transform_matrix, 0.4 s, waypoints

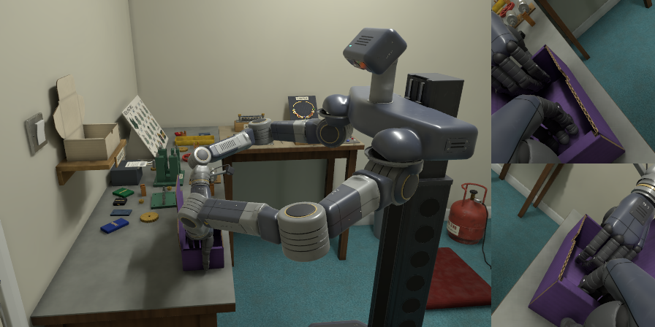R 523 -80 828, 1 13 -99, -3 99 13, 4, tips 16 41 122, 20 59 124, 4 60 124, -12 61 121, -28 61 109. L 522 75 818, 0 5 -100, 4 100 5, 47, tips 16 -17 124, 21 -80 125, 4 -76 125, -12 -75 121, -28 -78 109. Base. Camera 492 1001 1466, -8 -93 -36, -100 9 0
right matrix: -1.000 -0.026 0.009 0.523 -0.025 0.992 0.127 -0.080 -0.012 0.126 -0.992 0.828; gripper: 0.004; thumb: 0.016 0.041 0.122; index: 0.020 0.059 0.124; middle: 0.004 0.060 0.124; ring: -0.012 0.061 0.121; little: -0.028 0.061 0.109
left matrix: -0.999 0.039 0.004 0.522 0.039 0.998 0.047 0.075 -0.003 0.047 -0.999 0.818; gripper: 0.047; thumb: 0.016 -0.017 0.124; index: 0.021 -0.080 0.125; middle: 0.004 -0.076 0.125; ring: -0.012 -0.075 0.121; little: -0.028 -0.078 0.109
base: 0.000 0.000 0.000

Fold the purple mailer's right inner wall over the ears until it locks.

right matrix: -1.000 -0.026 0.007 0.524 -0.025 0.992 0.124 -0.082 -0.010 0.124 -0.992 0.824; gripper: 0.011; thumb: 0.016 0.036 0.122; index: 0.020 0.063 0.125; middle: 0.004 0.064 0.124; ring: -0.012 0.065 0.121; little: -0.027 0.065 0.110
left matrix: -0.999 0.055 0.000 0.523 0.055 0.997 0.046 0.075 0.002 0.046 -0.999 0.817; thumb: 0.015 -0.018 0.124; index: 0.021 -0.082 0.125; middle: 0.004 -0.077 0.126; little: -0.028 -0.076 0.109
